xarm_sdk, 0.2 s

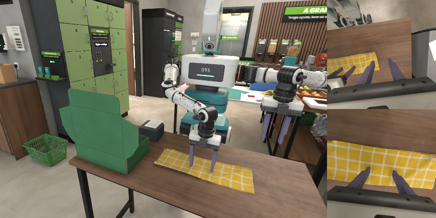R 509 99 21, 0 0 -100, -2 100 0, 83. L 427 352 192, 0 0 -100, -2 100 0, 50. Base. Camera 1186 205 558, -85 -38 -36, -42 91 2
right.set_servo_cartesian([509.1, 98.9, 21.1, -180.0, -0.3, -178.8])
right.set_gripper_position(552)
left.set_servo_cartesian([427.1, 352.1, 192.4, -179.9, 0.2, -178.7])
left.set_gripper_position(332)
base.move(0.0, 0.0, 0.0)

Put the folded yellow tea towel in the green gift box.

right.set_servo_cartesian([509.1, 98.9, 16.1, -180.0, -0.3, -178.8])
base.move(-0.2, 0.0, 0.0)
